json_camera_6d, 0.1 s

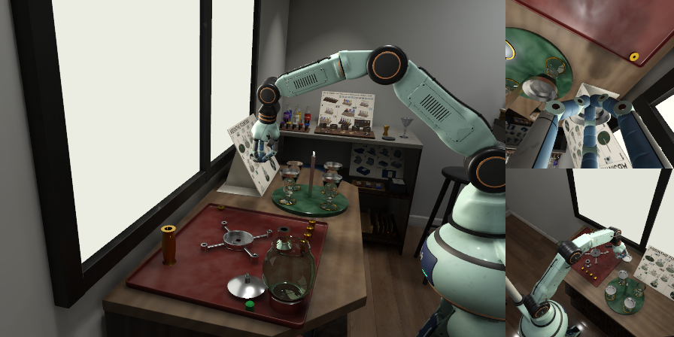R 33 -37 1287, -9 82 57, -92 -29 26, 0, tips 0 -7 146, 7 4 147, -8 5 146. Base. Camera 562, 4 -95 -31
{"arm": {"position": [0.033, -0.037, 1.287], "rotation": [-0.374, 0.502, -0.780, -0.923, -0.286, 0.259], "gripper": 0.000, "thumb": [0.000, -0.007, 0.146], "index": [0.007, 0.004, 0.147], "middle": [-0.008, 0.005, 0.146]}, "base": [0.000, 0.000, 0.000]}

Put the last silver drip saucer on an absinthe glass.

{"arm": {"position": [0.064, -0.052, 1.323], "rotation": [-0.508, 0.483, -0.713, -0.860, -0.323, 0.394], "gripper": 0.000, "thumb": [0.000, 0.002, 0.141], "index": [-0.006, -0.003, 0.139], "middle": [0.005, -0.004, 0.139]}, "base": [0.000, 0.000, 0.000]}
